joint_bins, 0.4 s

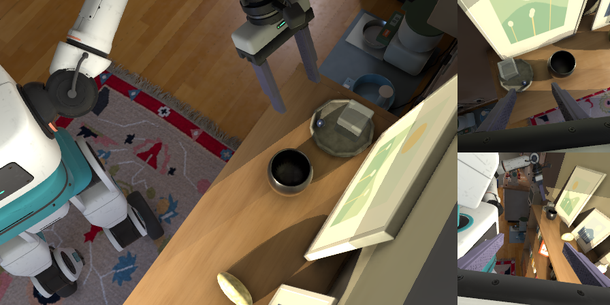R joints 82 36 -21 110 -55 87 -8, 311 -53 1347, -9 90 -43, 99 12 5, 128. L joints 52 129 -29 100 -60 85 -1, 296 575 1233, 46 8 -89, 16 -99 0, 76. Torso joints 382. Camera 598 267 2017, -32 17 -93, 55 83 -4

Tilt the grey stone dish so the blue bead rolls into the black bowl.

128 128 128 128 128 128 128 255 117 120 113 111 109 106 144 152 128
